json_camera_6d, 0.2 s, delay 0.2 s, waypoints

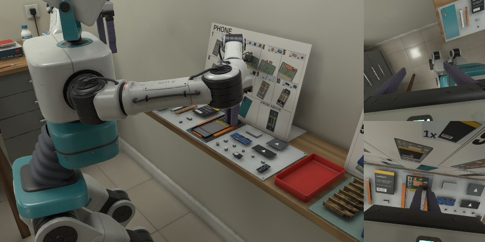R 166 -2 1144, 4 88 47, 59 36 -72, 15. L -284 -291 1313, 4 88 47, 45 40 -79, 128. Base. Camera 569, -4 -88 -47
{"right": {"position": [0.166, -0.002, 1.144], "rotation": [0.803, -0.308, 0.510, 0.595, 0.356, -0.721], "gripper": 0.015}, "left": {"position": [-0.284, -0.291, 1.313], "rotation": [0.890, -0.247, 0.383, 0.454, 0.404, -0.794], "gripper": 0.128}, "base": [0.000, 0.000, 0.000]}

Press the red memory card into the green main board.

{"right": {"position": [0.166, -0.005, 1.145], "rotation": [0.803, -0.313, 0.508, 0.595, 0.356, -0.721], "gripper": 0.015}, "left": {"position": [-0.284, -0.290, 1.313], "rotation": [0.890, -0.247, 0.383, 0.454, 0.404, -0.794], "gripper": 0.128}, "base": [-0.001, 0.000, 0.000]}
